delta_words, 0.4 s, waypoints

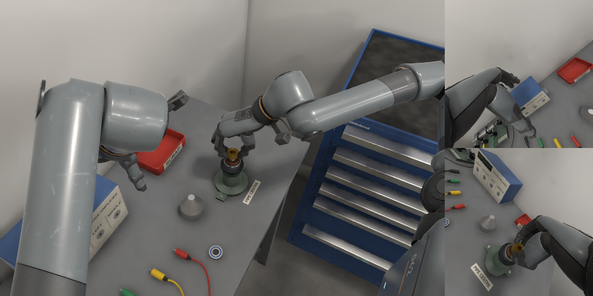R 36 653 529, 0 100 0, -98 0 18, 20, tips 17 30 123, 25 65 124, 6 67 124, -13 41 57. L -178 484 355, 0 100 0, 85 0 -53, 96, tips 17 13 122, 29 -106 123, 6 -107 125, -18 -107 121. Base. Camera 1633, 1 77 64, 100 -1 0

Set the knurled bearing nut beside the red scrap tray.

R up 6 away 2 ccw 4 close 15t501522492i499490497m500487495r500501499 L left 1 down 1 B500500500
